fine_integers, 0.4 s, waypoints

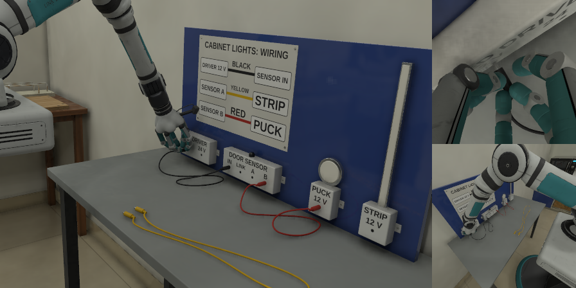R 713 246 862, 46 1 -89, -89 -1 -46, 9, tips 0 -10 144, 27 -9 147, 9 11 145, -8 10 146, -27 -9 147. Base. Camera -113 -912 1301, 62 73 -29, 77 -64 5
71275,24649,86196,-19654,19458,-4651,877,0,-1034,14412,2668,-895,14694,878,1054,14518,-818,1023,14569,-2682,-896,14676,0,0,0

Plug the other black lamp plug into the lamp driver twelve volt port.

69834,24635,86040,-19611,19431,-4695,217,0,-1018,14391,2614,-852,14687,642,814,14420,-547,527,14307,-2709,-912,14688,16,-2,-1
